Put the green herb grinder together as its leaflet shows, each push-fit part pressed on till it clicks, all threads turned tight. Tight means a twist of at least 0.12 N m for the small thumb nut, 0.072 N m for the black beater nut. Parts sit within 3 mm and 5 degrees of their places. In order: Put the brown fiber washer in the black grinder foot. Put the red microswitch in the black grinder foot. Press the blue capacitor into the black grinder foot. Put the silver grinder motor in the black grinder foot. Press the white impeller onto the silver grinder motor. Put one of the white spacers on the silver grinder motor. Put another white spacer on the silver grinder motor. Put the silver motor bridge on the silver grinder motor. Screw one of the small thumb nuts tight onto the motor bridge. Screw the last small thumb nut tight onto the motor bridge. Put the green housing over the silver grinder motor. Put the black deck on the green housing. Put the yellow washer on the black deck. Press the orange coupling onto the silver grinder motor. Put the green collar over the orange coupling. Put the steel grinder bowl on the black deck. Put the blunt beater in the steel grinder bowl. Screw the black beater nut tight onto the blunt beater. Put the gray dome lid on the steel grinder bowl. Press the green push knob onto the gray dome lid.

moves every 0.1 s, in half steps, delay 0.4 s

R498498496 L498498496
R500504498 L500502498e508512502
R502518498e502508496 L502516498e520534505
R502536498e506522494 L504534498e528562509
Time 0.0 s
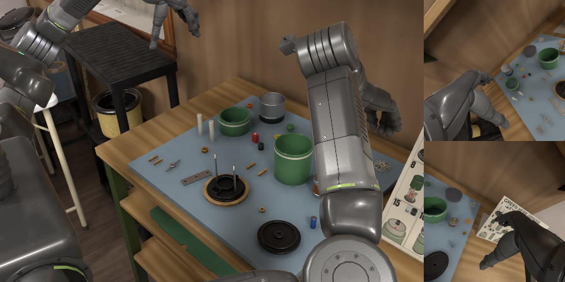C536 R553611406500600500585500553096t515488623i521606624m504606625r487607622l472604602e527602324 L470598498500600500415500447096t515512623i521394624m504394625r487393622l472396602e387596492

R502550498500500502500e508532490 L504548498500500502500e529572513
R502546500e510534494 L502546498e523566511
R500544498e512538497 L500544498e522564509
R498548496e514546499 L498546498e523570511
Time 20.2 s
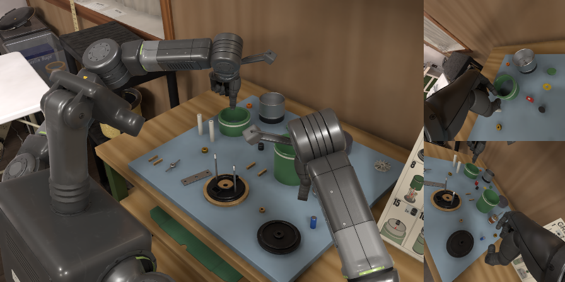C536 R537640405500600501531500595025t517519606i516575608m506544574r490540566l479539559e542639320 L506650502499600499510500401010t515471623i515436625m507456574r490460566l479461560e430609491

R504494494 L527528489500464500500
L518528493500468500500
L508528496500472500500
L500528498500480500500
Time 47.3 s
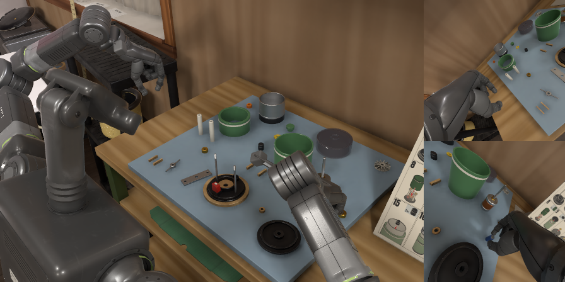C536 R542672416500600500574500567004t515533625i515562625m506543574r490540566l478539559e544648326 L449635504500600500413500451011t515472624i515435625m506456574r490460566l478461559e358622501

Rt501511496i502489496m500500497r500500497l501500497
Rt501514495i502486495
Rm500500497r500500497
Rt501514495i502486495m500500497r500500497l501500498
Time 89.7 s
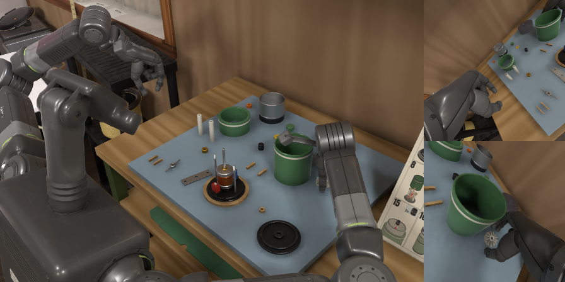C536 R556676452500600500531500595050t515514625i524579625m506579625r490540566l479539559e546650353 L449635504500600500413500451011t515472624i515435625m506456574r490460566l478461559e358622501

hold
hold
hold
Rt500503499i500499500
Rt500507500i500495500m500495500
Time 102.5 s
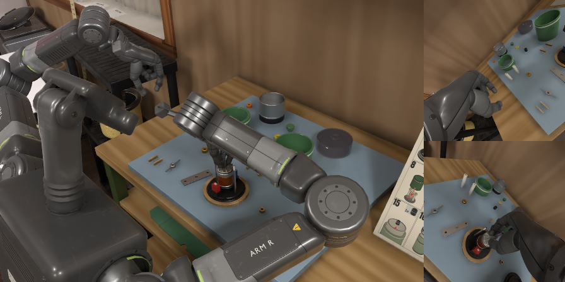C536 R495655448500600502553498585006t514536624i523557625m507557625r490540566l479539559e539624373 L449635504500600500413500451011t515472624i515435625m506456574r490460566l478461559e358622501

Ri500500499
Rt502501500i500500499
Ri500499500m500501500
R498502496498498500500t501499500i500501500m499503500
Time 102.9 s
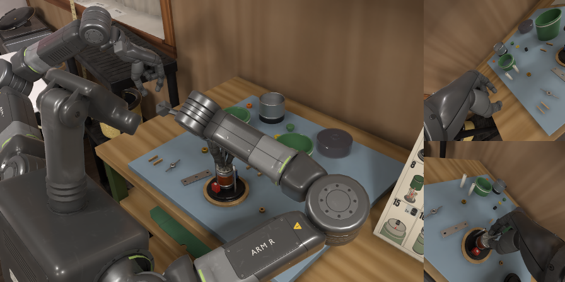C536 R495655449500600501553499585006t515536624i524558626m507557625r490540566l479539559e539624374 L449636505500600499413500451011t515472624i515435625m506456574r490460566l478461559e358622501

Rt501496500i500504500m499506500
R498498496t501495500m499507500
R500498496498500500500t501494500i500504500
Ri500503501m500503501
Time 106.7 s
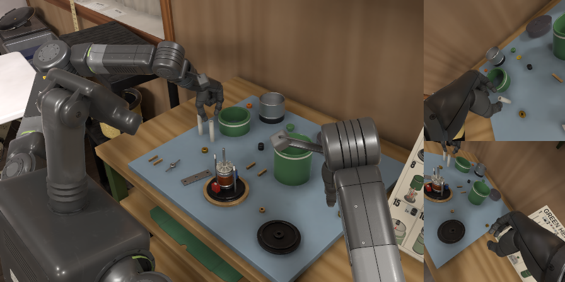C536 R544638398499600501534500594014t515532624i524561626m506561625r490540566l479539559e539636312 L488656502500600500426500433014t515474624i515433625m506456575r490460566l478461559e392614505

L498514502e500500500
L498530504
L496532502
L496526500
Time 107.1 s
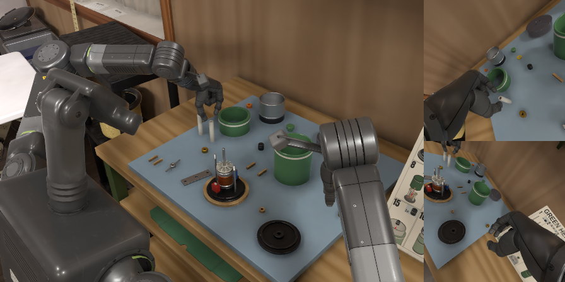C536 R544638398499600500534500594014t515532624i524561626m506561625r490540566l479539559e539636313 L487656502500600500426500433014t515474624i515433625m506456575r490460566l478461559e392614505

L498512500
hold
hold
L498498498
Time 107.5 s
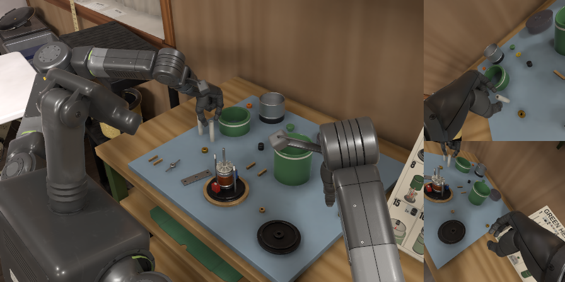C536 R544638398499600500534500594014t515532624i524561626m506561625r490540566l479539559e539636313 L487661502500600500426500433014t515474624i515433625m506456575r490460566l478461559e391615505

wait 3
Lt500495500i500505500
hold
Li500505500
Lt499497500i500505500
Lt499497500i500505500
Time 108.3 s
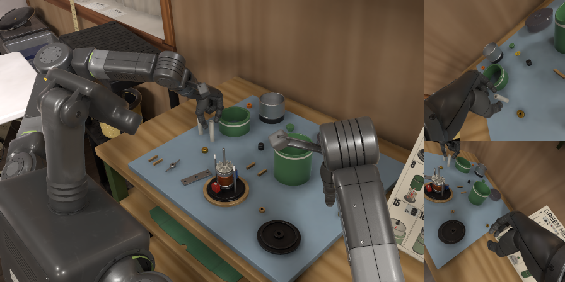C536 R544638398499600500534500594014t515532624i524561626m506561625r490540566l479539559e539636313 L487663502500600500426500433014t515473624i515433625m506456575r490460566l478461559e391616506

Lt500497500i501506500
Lt500496500i501506500
Lt501498500i501503499
Lt501493498i501508497m500500498r500500498l501500499
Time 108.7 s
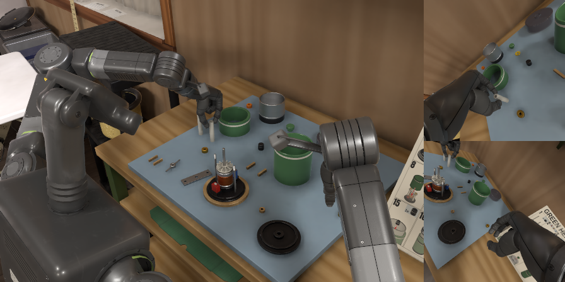C536 R544638398499600500534500594014t515532624i524561626m506561625r490540566l479539559e539636313 L487663502500600500426500433006t515468624i515439626m506456575r490460566l478461559e391616506

Lt501487496i502513495m500500497r500500497l501500497
Lt501486495i502514495m500500497r500500497
Lt501485495i502515494m500500497r500500497l501500497
Lm500500497r500500497
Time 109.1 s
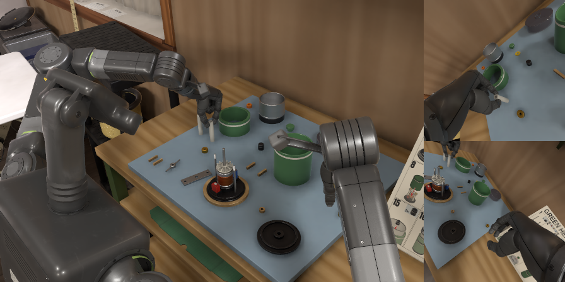C536 R544638398499600500534500594014t515532624i524561626m506561625r490540566l479539559e539636313 L487663502500600500426500433003t515467625i516443626m506456575r490460566l478461559e391616506

Lm500500497r500500497l500500498
Lm500500497r500500497l500500498
L498494500
L498474500m500500497r500499497l500499498
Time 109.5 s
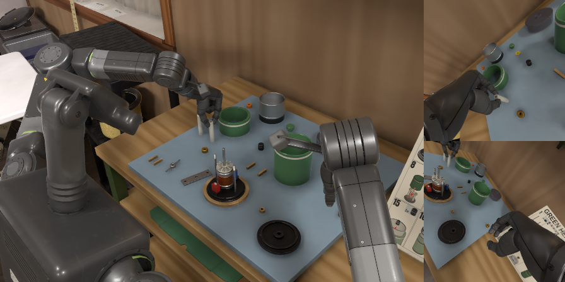C536 R544638398499600500534500594014t515532624i524561626m506561625r490540566l479539559e539636313 L487663502500600500426500433001t515465624i516443626m506456571r490460563l479461556e391616506

L498452498
L498442492m500500497
L499442484m500500497r499499499l500499499e505472488
R498498500 L500438462500498500500e513462483
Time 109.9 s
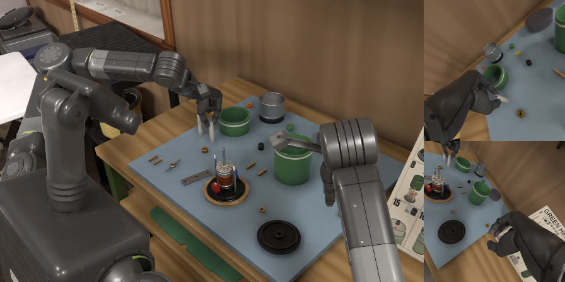C536 R544638398499600500534500594014t515532624i524561626m506561625r490540566l479539559e539636313 L487662502500600500426500433001t514466624i516444625m507456567r491460559l479461553e391616506

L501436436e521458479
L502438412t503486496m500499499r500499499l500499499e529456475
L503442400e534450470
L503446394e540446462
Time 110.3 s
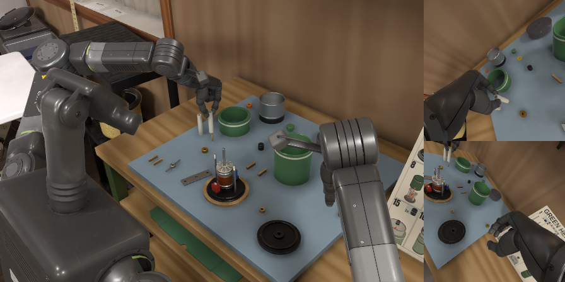C536 R544638398499600500534500594014t515532624i524561626m506561625r490540566l479539559e539636313 L487653501500600500426500433001t514466624i516444625m507456564r490459557l479459552e392612504

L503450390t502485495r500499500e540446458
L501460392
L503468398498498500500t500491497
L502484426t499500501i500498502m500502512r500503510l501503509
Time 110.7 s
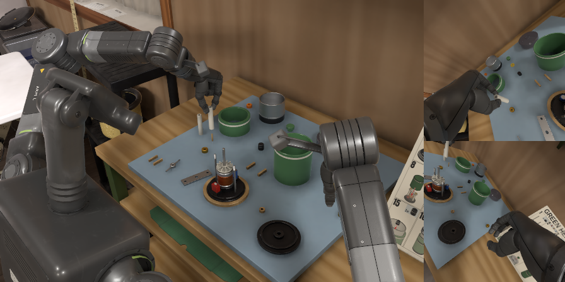C536 R544638398499600500534500594014t515532624i524561626m506561625r490540566l479539559e539636313 L488639483500600501426500433002t515466624i516444625m507455562r490458556l478458551e399600497

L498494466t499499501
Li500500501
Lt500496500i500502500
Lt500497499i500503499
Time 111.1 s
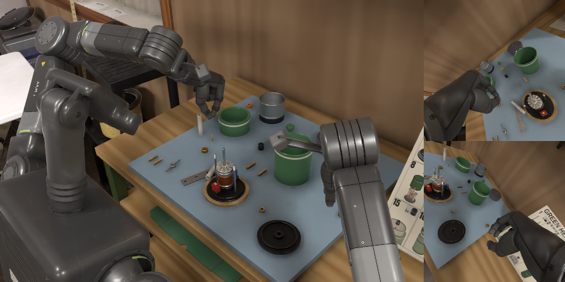C536 R544638398499600501534500594014t515532624i524561626m506561625r490540566l479539559e539636313 L490632461500600500427500432000t516460623i517450623m507455563r490457556l478458551e406592489

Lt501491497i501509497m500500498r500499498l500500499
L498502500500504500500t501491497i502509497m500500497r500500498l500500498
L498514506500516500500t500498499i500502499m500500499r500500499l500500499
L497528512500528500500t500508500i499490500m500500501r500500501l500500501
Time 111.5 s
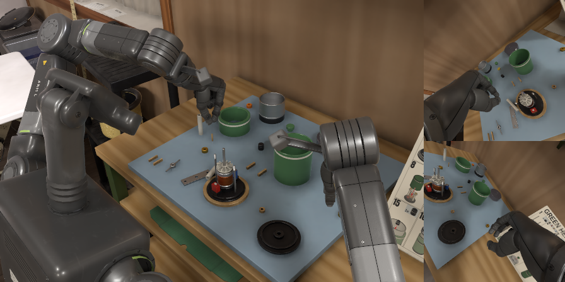C536 R544638398499600500534500594014t515532624i524561626m506561625r490540566l479539559e539636313 L489632459500600500427500432000t515460625i517448626m507457574r490460566l479461559e407591489

L497538518500534500500t500514500i498484500m500500502r500500502
L497542518500536498500t500512500
L497542518500538498500
L497542518500538500500
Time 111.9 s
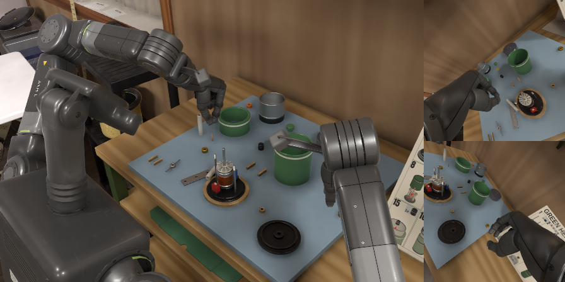C536 R544638398499600501534500594014t515532624i524561626m506561625r490540566l479539559e539636313 L490633459500600500424500435000t515460624i517449625m507457572r490460564l479461558e406593490

L499544520500538500500
L499544520500538500500e477544527
L499544518500538500500
L497542516500538500500
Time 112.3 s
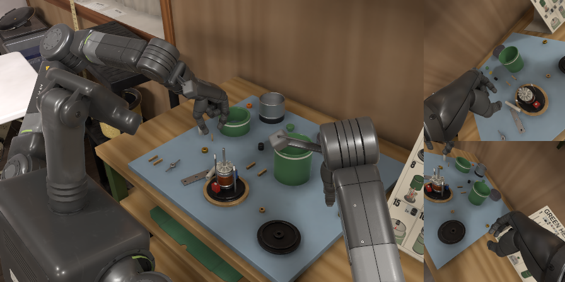C536 R544638398499600500534500594014t515532624i524561626m506561625r490540566l479539559e539636313 L490641463500600500410500456013t515473624i515434625m507457574r490460566l478461559e402602498

L499540516500538498500
L499538516500538498500
L499534514500536500500
L497530512500538500500
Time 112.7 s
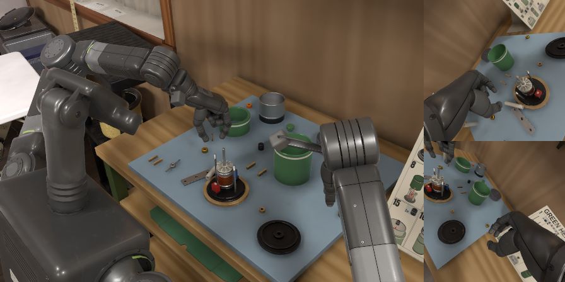C536 R544638398499600501534500594014t515532624i524561626m506561625r490540566l479539559e539636313 L490651467500600500402500482014t515473624i515433625m507457574r490460566l478461559e398611503

L498528510500538500500
L498524508500538500500
L498520506500534500500e502524506
L498520502500530500500e504518504
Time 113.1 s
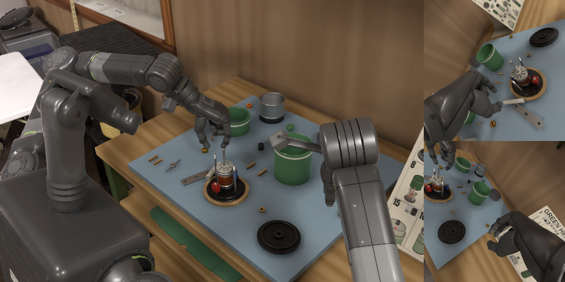C536 R544638398499600501534500594014t515532624i524561626m506561625r490540566l479539559e539636313 L490660470500600500401500511014t515473624i515433625m507457574r490460566l478461559e396622508

L498522500e504512502
L498522500500506500500
L498512500
L496504500
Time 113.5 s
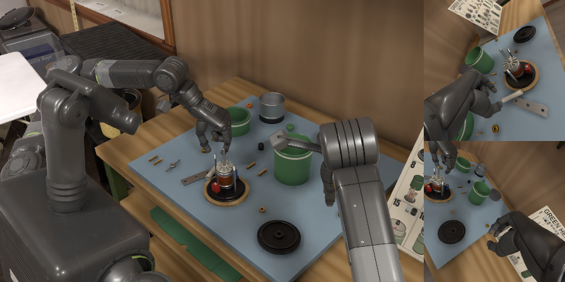C536 R544638398499600501534500594014t515532624i524561626m506561625r490540566l479539559e539636313 L490664471500600500406500533014t515473624i515433625m507457574r490460566l478461559e396627509

hold
L498498500
hold
hold
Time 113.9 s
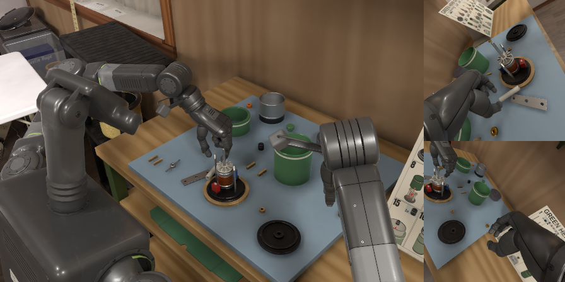C536 R544638398499600501534500594014t515532624i524561626m506561625r490540566l479539559e539636313 L490669472500600500409500541014t515473624i515433625m507457574r490460566l478461559e396629509

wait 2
L500502498500502500500
L500506498
L500510498
L498510500
L498512500
L498510500
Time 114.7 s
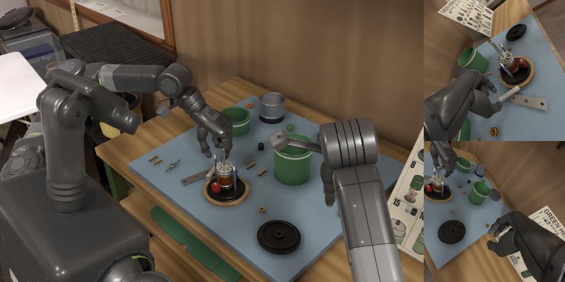C536 R544638398499600501534500594014t515532624i524561626m506561625r490540566l479539559e539636313 L490669471500600500409500541014t515473624i515433625m507457574r490460566l478461559e396629509

L498510500
L498510500
L498510500
L496510500
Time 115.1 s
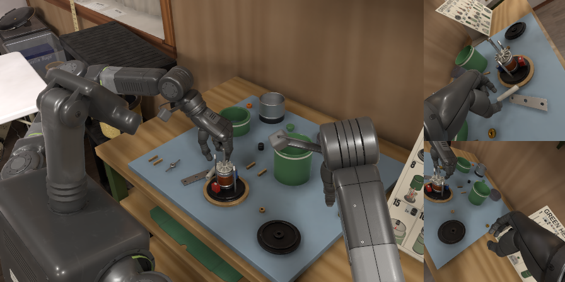C536 R544638398499600500534500594014t515532624i524561626m506561625r490540566l479539559e539636313 L491672471500600500409499541014t515473624i515433625m507457574r490460566l478461559e397631509

L496508500
L498506498
hold
L498502500
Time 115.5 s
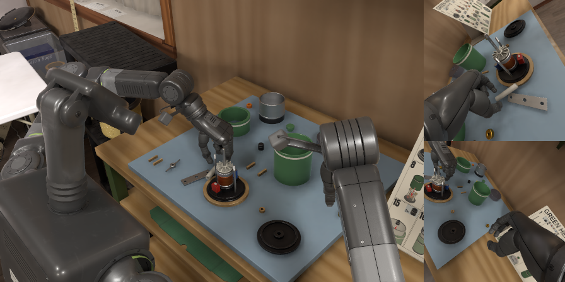C536 R544638398499600501534500594014t515532624i524561626m506561625r490540566l479539559e539636313 L491674471500600500409499541014t515473624i515433625m507457574r490460566l478461559e397631510

L498504500
L498504500
L498498500
hold
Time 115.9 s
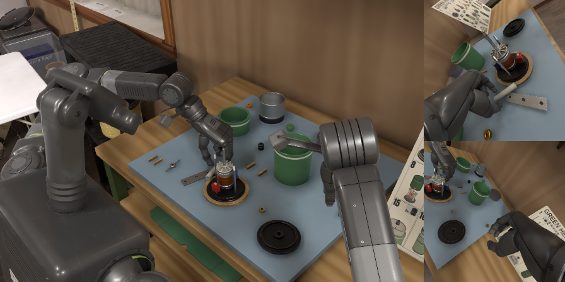C536 R544638398499600501534500594014t515532624i524561626m506561625r490540566l479539559e539636313 L491675471500600500409500541014t515473624i515433625m507457574r490460566l478461559e397632510

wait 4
Li500501500
Lt500496500i500504500
hold
Lt500496500i500505500
Lt500497500i500505500
Lt500497500i501506500
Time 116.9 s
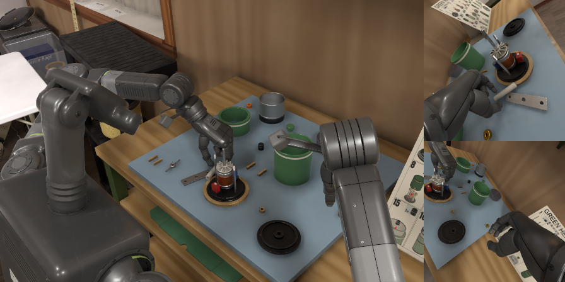C536 R544638398499600500534500594014t515532624i524561626m506561625r490540566l479539559e539636313 L491676471500600500409500541013t515473624i515433625m507457574r490460566l478461559e397632510

Lt500497501i501507500
Lt500497500i501507499
L496500500t500496500i501508499
Lt500497499i501505499
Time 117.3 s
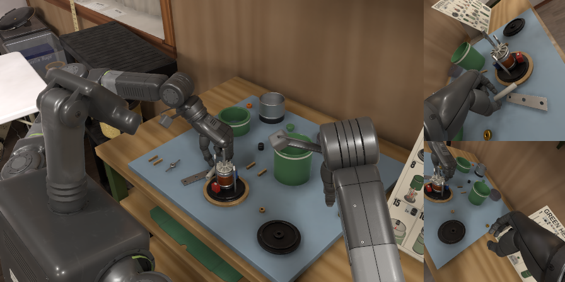C536 R544638398499600501534500594014t515532624i524561626m506561625r490540566l479539559e539636313 L491676471500600500409500541007t515469624i515437626m507457574r490460566l478461559e397632510

Lt500493498i501508497m500500498r500500498l501500499
Lt501492498i502509497m500500497r500500497l501500497
Lt501492498m500500497r500500497
Lm500500497r500500497l501500497
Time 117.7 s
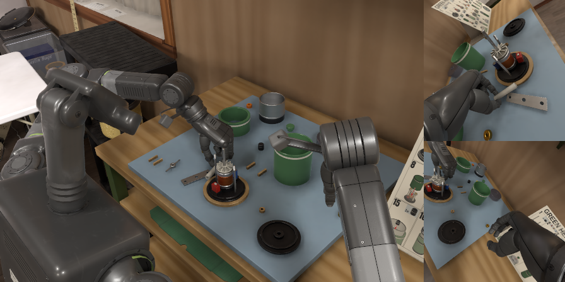C536 R544638398499600501534500594014t515532624i524561626m506561625r490540566l479539559e539636313 L491676471500600500409500541002t515466625i516442626m507457574r490460566l478461559e397632510

Lm500500497r500500497
Li501509497m500500497r500500497l500500498
hold
Lm500500497r500499498l500499498
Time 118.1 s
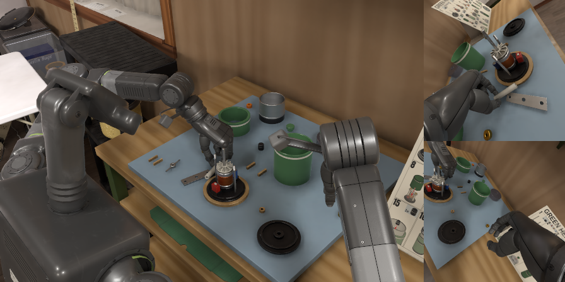C536 R544638398499600501534500594014t515532624i524561626m506561625r490540566l479539559e539636313 L491676471500600500409500541001t515465625i516443626m507457571r490460563l479461557e397632510

L498498500
L498494500
L496490500i501508497m500499499r499499499l500499499
L496484500
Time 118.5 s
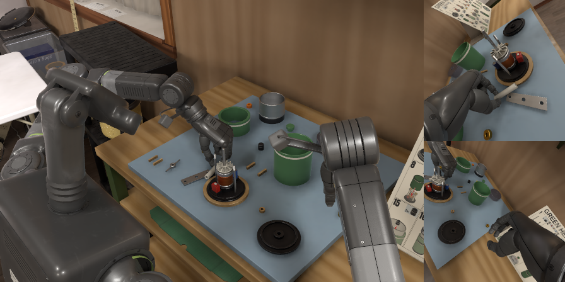C536 R544638398499600501534500594014t515532624i524561626m506561625r490540566l479539559e539636313 L491676471500600500409500541001t515465625i516443626m507457568r490460560l479461554e397632510

L498480500
L500478500r500499499
L498476498
L498476498
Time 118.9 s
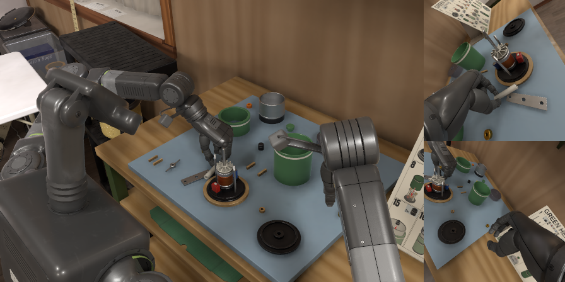C536 R544638398499600500534500594014t515532624i524561626m506561625r490540566l479539559e539636313 L490675471499600500409499541001t515466625i516443626m507456565r490459559l479460553e397632510

L498476500
L498478500
L498482500
L498490500
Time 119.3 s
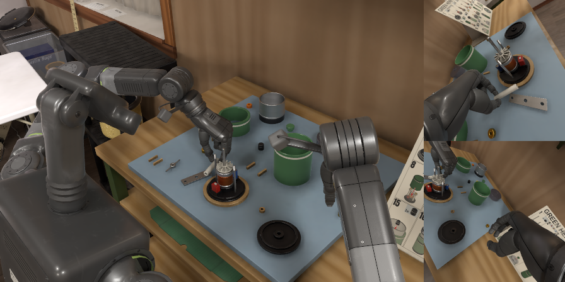C536 R544638398499600501534500594014t515532624i524561626m506561625r490540566l479539559e539636313 L490671471500600500409500541002t515466625i516443626m507455565r490458558l478459552e397631510

hold
hold
hold
hold
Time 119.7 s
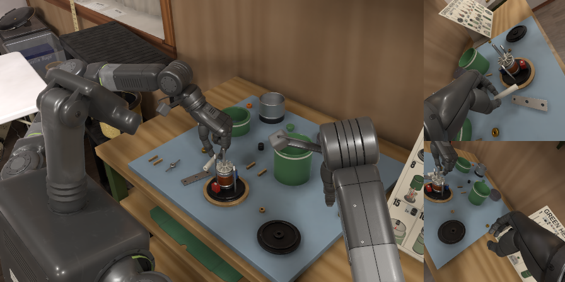C536 R544638398499600501534500594014t515532624i524561626m506561625r490540566l479539559e539636313 L491667471500600500409500541002t515466625i516443626m507455565r490458557l478459552e397629509

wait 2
L507498518502504498500t502490497i501508498m500500499
L516498537504506496500t502489496i501510497r500499499l500500499
L525502555504510496500i502511497m500500498l500499499
L531508562506510496500r500499499e520508499
L529518559506510496500
L524524551506510494500
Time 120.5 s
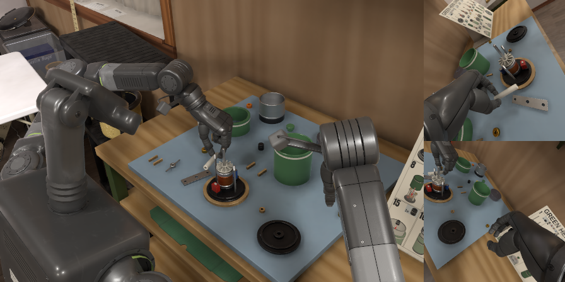C536 R544638398499600501534500594014t515532624i524561626m506561625r490540566l479539559e539636313 L491667472500600501409500542002t515465625i516443626m507455565r490458557l478459552e397630509

L514528537504508496500
L509522522504506496500
L504512510
hold
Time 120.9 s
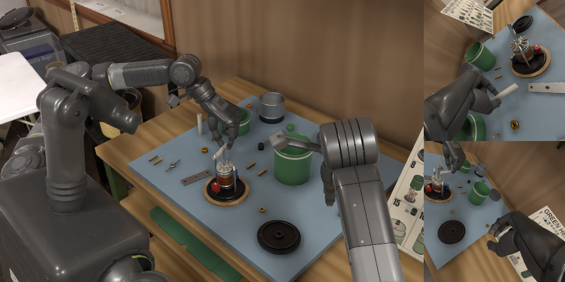C536 R544638398499600501534500594014t515532624i524561626m506561625r490540566l479539559e539636313 L497669484503600504412500548001t516465624i516443626m507455563r490457556l478458551e401632509

hold
hold
L498500500
L498504500
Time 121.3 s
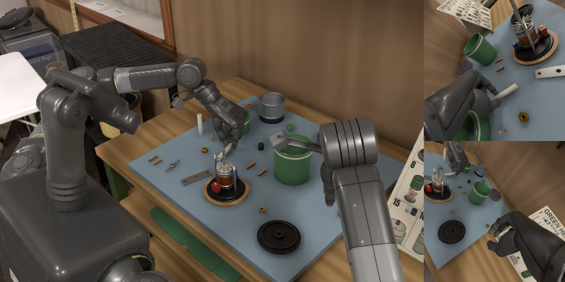C536 R544638398499600500534500594014t515532624i524561626m506561625r490540566l479539559e539636313 L500674490505600507415501552001t516465624i516443626m507455563r490457556l478458551e402635510

L498506500
L498506500
L498504500
L498504500
L498502500
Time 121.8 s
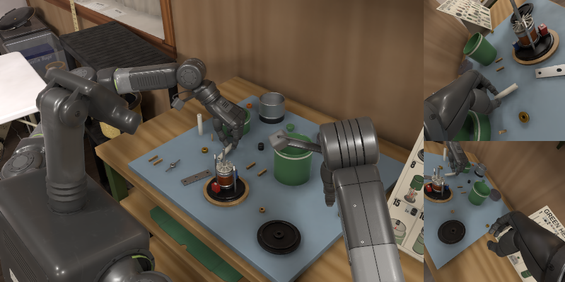C536 R544638398499600501534500594014t515532624i524561626m506561625r490540566l479539559e539636312 L500674490505600507415501552001t516465624i516443626m507455563r490457556l478458551e402636510

hold
L498498500
hold
hold
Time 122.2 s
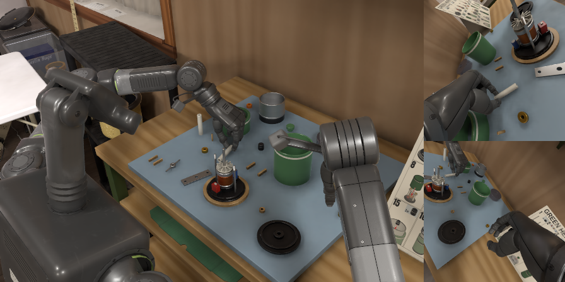C536 R544638398499600500534500594014t515532624i524561626m506561625r490540566l479539559e539636313 L500675490505600507415501552001t516465624i516443626m507455563r490457556l478458551e402636510

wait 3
Lt501494499i501507498
Lt500499500i500501500
Lt500501500i500499500
Li500498500
Lt500501500i500498500
Lt500502500i499497500
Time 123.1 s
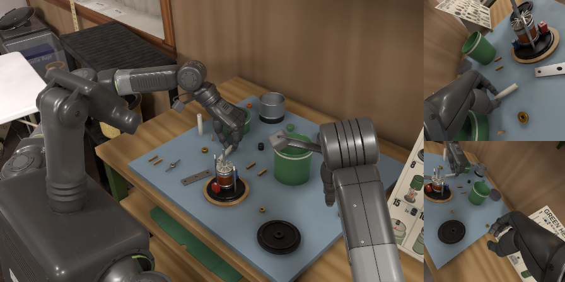C536 R544638398499600500534500594014t515532624i524561626m506561625r490540566l479539559e539636313 L500675490505600507415501552002t516466624i517443626m507455563r490457556l478458551e402636510

Lt500508499i499490499m500500502r500501502l500501502
Lt500508500i499488499m500500504r500503504
Lt500504500i499493499m500503506r500502506l501502505
Lt499500500i499499500m499501508r500501505l500501503
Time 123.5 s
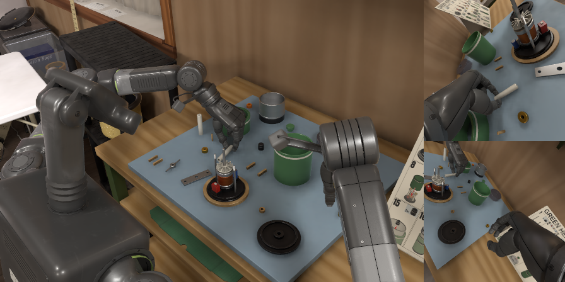C536 R544638398499600500534500594014t515532624i524561626m506561625r490540566l479539559e539636313 L500675490505600507415501552004t516468625i517442626m507455563r490457556l478458551e402636510

Li500502500r500500504l500500503
Lt500499500i500502500m500500502l500500502
L496496498502500498500m500500502r500500502
L494494496506500496500m500499502r500500502l500500501
